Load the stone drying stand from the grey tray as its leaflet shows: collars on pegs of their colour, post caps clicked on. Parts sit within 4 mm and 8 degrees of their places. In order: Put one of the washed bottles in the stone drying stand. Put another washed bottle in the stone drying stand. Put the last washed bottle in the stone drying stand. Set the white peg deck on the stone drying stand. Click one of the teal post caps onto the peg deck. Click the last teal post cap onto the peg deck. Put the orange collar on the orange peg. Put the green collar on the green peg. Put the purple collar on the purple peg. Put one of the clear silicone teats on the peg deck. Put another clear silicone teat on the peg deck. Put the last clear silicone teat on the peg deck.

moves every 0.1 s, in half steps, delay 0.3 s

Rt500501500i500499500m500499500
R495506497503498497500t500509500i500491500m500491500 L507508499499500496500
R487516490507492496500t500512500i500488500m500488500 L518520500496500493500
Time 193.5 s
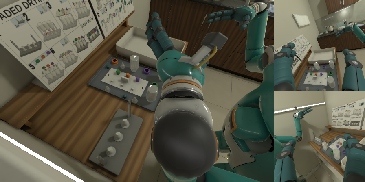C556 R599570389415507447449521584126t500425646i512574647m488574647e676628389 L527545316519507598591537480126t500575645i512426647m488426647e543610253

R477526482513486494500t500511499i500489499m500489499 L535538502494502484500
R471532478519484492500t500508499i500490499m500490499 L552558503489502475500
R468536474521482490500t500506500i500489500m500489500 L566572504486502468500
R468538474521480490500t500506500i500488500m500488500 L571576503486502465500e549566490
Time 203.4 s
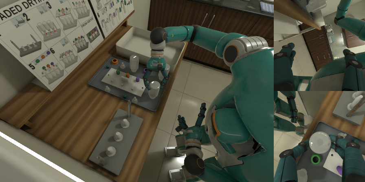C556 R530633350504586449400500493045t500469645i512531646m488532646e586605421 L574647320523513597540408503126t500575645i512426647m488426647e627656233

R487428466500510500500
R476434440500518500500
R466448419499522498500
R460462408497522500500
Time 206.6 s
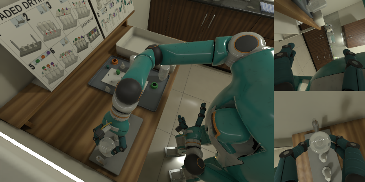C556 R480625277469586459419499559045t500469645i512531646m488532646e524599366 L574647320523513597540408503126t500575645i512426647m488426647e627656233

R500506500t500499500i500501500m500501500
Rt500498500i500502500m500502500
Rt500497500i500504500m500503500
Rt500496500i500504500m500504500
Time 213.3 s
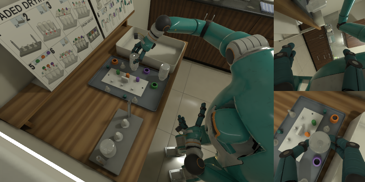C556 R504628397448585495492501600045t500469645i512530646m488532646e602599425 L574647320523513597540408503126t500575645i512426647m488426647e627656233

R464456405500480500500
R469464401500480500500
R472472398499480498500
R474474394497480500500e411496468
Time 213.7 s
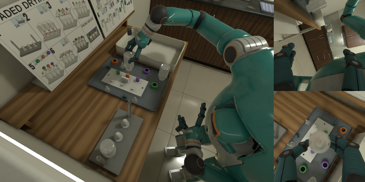C556 R495614381449585489479500598045t500469645i512530646m488532646e588589426 L574646320523513597540408503126t500575645i512426647m488426647e627656233

R475478393498480501500e408522459
R479484390498480501500
R481486390498480501500
R484490388498480501500
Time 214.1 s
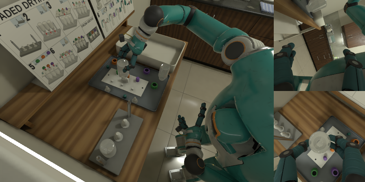C556 R489608359452586481465501594045t500469645i512530646m488532646e570581422 L574647320523513597539408503126t500575645i512426647m488426647e627656233

R487492388498480501500
R490496388500480500500
R493500389500480500500
R497502390498480501500
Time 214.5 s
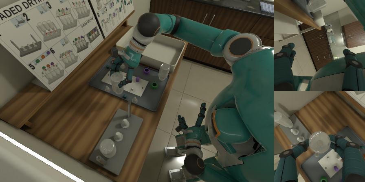C556 R486606335454585474452501587045t500469645i512530646m488532646e550587410 L574647320523513597539408503126t500575645i512426647m488426647e627656233

R503508391498480501500
R505514394498482501500
R511522407500484500500
R516528426500488500500
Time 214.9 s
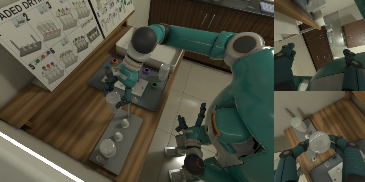C556 R484606311459585468439501579045t500469645i512530646m488532646e535590394 L574647320523513597540408503126t500575645i512426647m488426647e627656233

R514528457498492501500
R507524484
R503516497
hold
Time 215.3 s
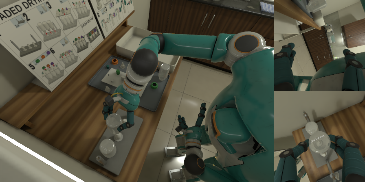C556 R487611292462585464431500572045t500469645i512530646m488532646e527592380 L574647319523513597540408503126t500575645i512426647m488426647e627656233

hold
hold
R498512501
R497526503502502499500
R498540501
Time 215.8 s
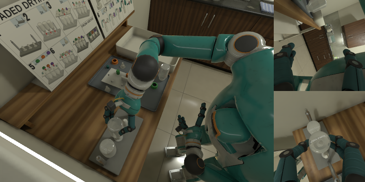C556 R487614291462585463431501572045t500469645i512530646m488532646e528595379 L574647320523513597540408503126t500575645i512426647m488426647e627656233

R500548500e510532502
R500546500
R500536500
R500524500
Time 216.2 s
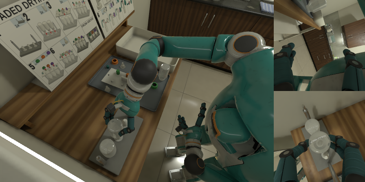C556 R487619292463585464431500573045t500469645i512530646m488532646e529597379 L574647320523513597540408503126t500575645i512426647m488426647e627656233

R503522500t500506499i500496499m500495499
R500514500t500502500i500498500m500498500
Rt500499500i500501500m500501500
R500502500t500498500i500502500m500502500
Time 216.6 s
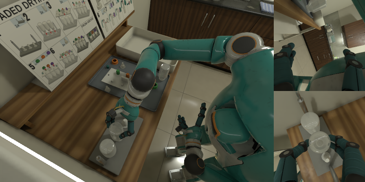C556 R487627292463585464431500573045t500469645i512530646m488532646e531602380 L574647320523513597540408503126t500575645i512426647m488426647e627656233

Rt500497500i500504500m500504500
Rt500496500i500505500m500504500
Rt500492500i500507500m500507500
Rt500494500i500506500m500505500
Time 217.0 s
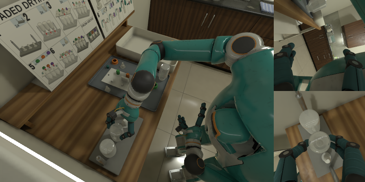C556 R487629292462585464431500573048t500467646i512532647m488533647e531603380 L574647320523513597540408503126t500575645i512426647m488426647e627656233

hold
R500492500
R500478500
R499460508500498500500t500497500i500503500m500502500
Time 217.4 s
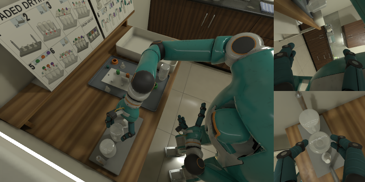C556 R487629292463585464431500573061t500460646i512538647m488539647e531603380 L574647320523513597540408503126t500575645i512426647m488426647e627656233

R499440524500496500500
R507436546500494500500t500498500i500502500
R518448574500490500500
R527468592500488497500
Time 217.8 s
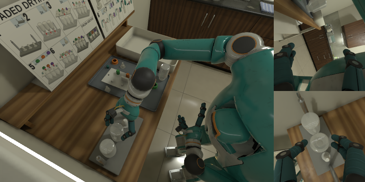C556 R487624292463585464431500572064t500459646i512540647m488540647e530601380 L574647319523513597540408503126t500575645i512426647m488426647e627656233

R536478595500488497500e559486583
R540484594502488499500
R543488592502488499500
R547492591500490500500
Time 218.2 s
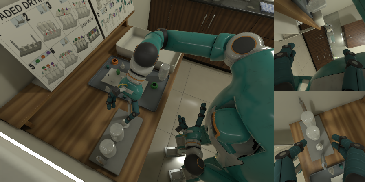C556 R490613307465585461426501568067t500457646i512542647m488541647e536594393 L574647319523513597540408503126t500575645i512426647m488426647e627656233

R550492591500490500500
R550494588502488499500e601468567
R549496584502488499500e600472554
R551498580500488497500e593498539
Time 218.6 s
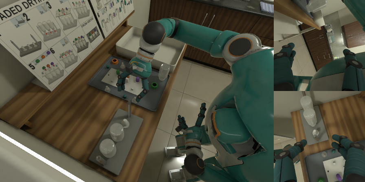C556 R500610327469585458421501561067t500457646i512542647m488541647e552589411 L574647319523513597539408503126t500575645i512426647m488426647e627656233

R554500580500488497500e590524529
R555502582502490499500e586546519
R559504583502490499500
R561506582502488499500
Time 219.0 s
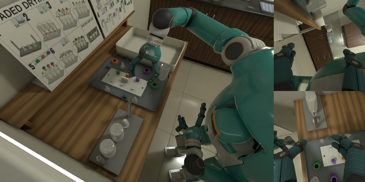C556 R511609345473586456416501554067t500457646i512542647m488541647e574584423 L574647319523513597540408503126t500575645i512426647m488426647e627656233

R565512581502488499500
R567512580502490499500
R570518574500490497500e584534492
R571522569500490497500e594508494
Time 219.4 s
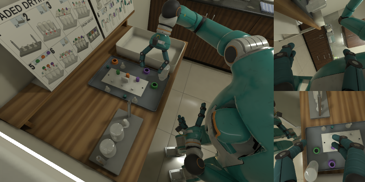C556 R524609362477585454411501546067t500457646i512542647m488541647e593596425 L574647320523513597540408503126t500575645i512426647m488426647e627656233

R563528554502490499500e587500492
R551532536502494499500e573492491
R530532517e549494493
R511522507
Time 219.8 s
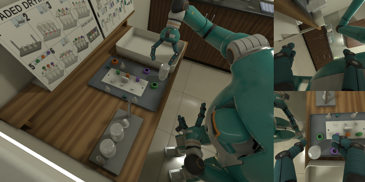C556 R540613378481585452408501539067t500457646i512542647m488541647e611603424 L574647320523513597539408503126t500575645i512426647m488426647e627656233

R501512502
R500504500
hold
hold
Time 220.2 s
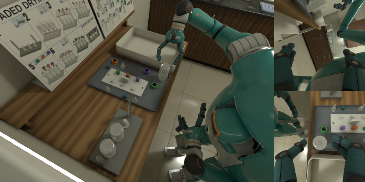C556 R547618383482586452407501536067t500457646i512542647m488541647e623603422 L575647319523513597539408503126t500575645i512426647m488426647e627656233

R500510500500498500500
R500524500
R500538500
R500548500
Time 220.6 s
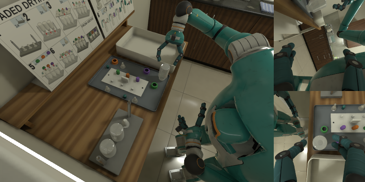C556 R547619383482586452407501536067t500457646i512542647m488541647e623603422 L574647320523513597540408503126t500575645i512426647m488426647e627656233

R500544500
R500534500t500501500i500499500m500499500
R500524500t500504500i500497500m500497500
R500518500t500503500
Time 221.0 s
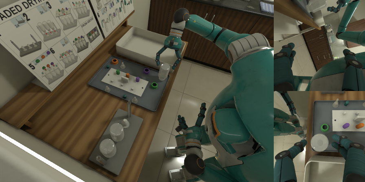C556 R547628383483586451406502535067t500457646i512542647m488541647e625606420 L574647320523513597540408503126t500575645i512426647m488426647e627656233

R500510500t500511500i500489500m500489500
R500506500t500512500i500488500m500488500
Rt500501500i500499500m500499500
Rt500504499i500497500m500497500
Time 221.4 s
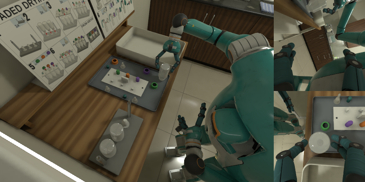C556 R547633383483586451407501536062t500460646i512539647m488539647e626609419 L574647320523513597540408503126t500575645i512426647m488426647e627656233

Rt500507498i500496499m500494499
Rt500511498i500492499m500491499
hold
Ri500493499m500491498
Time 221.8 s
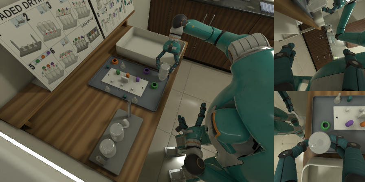C556 R547633383483586451407501536048t500467645i512532647m488533647e627609418 L574647320523513597540408503126t500575645i512426647m488426647e627656233

hold
Ri500494499
R500496500t500509498
R497484500
R490470501
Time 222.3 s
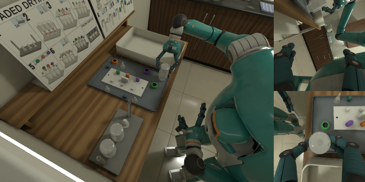C556 R547633383483586452407501536044t500469645i512530646m488531647e627609418 L574647320523513597540408503126t500575645i512426647m488426647e627656233

R463454497500502500500
R437442490502504499500
R423438476500506500500
R420440463500506500500
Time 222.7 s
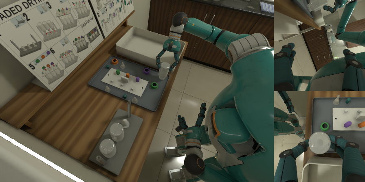C556 R546630383483586452407501536044t500469645i512530646m488531646e625608420 L574647320523513597540408503126t500575645i512426647m488426647e627656233

R425444454500506500500
R427444447498506501500e417424512
R427446441498508501500
R433450436500508500500
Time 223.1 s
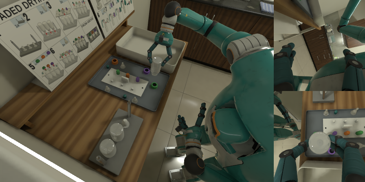C556 R531617378482586453408502539044t500469645i512530646m488531646e607598426 L574647320523513597540408503126t500575645i512426647m488426647e627656233

R443456438498506501500
R451462442498504501500
R459470448498504501500
R468474459498504501500e469430482
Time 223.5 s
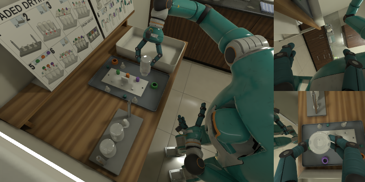C556 R515605366480586454410502543044t500469645i512530646m488531646e589579427 L574647320523513597540408503126t500575645i512426647m488426647e627656233

R477480467498504501500e468488490
R479484468e454528492
R479486465498502501500e446546488 Le498500501
R475482461498504501500e438546482
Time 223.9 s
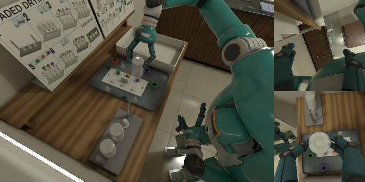C556 R506598355478586455411502546044t500469645i512530646m488531646e580560423 L574647319523513597540408503126t500575645i512426647m488426647e627656233

R470476442500504500500
R464468420500506500500
R463464406500506500500
R469470401500506500500
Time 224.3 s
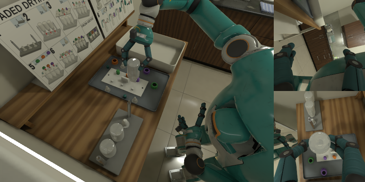C556 R501595347476586454413502549044t500469645i512530646m488531646e569568421 L574647320523513597539408503126t500575645i512426647m488426647e627656233

R478478396500506503500
R488490395500508503500
R503516404500506500500
R514542420500506500500
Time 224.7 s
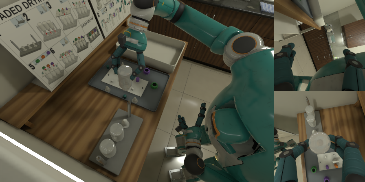C556 R494588329475586456415502552044t500469645i512530646m488531646e547572409 L574647320523513597540408503126t500575645i512426647m488426647e627656233

R512572456498506501500
R506592485498504501500
R503592500
R501578502
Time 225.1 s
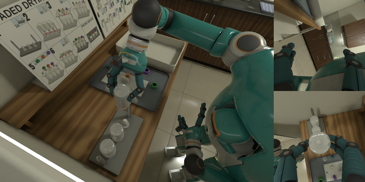C556 R493591308473587458418502557044t500469645i512530646m488531646e534575395 L574647319523513597540408503126t500575645i512426647m488426647e627656233

R501554502
R502534499
R500516500500502500500
hold
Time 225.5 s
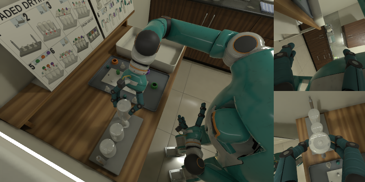C556 R494610307471586458419501558044t500469645i512530646m488531646e536584397 L574647320523513597540408503126t500575645i512426647m488426647e627656233

hold
hold
R497510500502500499500
R494524500504500499500
